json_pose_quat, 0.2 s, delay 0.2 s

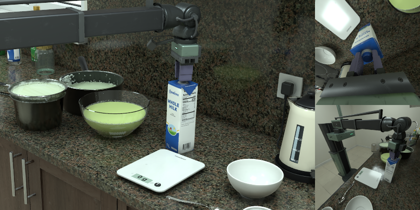R 880 -205 245, 0 0 -100, 50 87 0, 26. Camera -286 -1144 689, 70 63 -34, 67 -74 3
{"arm": {"position": [0.880, -0.205, 0.245], "rotation": [0.001, -0.259, -0.966, 0.001], "gripper": 0.026}}

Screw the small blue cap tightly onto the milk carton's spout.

{"arm": {"position": [0.878, -0.205, 0.243], "rotation": [-0.002, -0.259, -0.966, 0.001], "gripper": 0.000}}
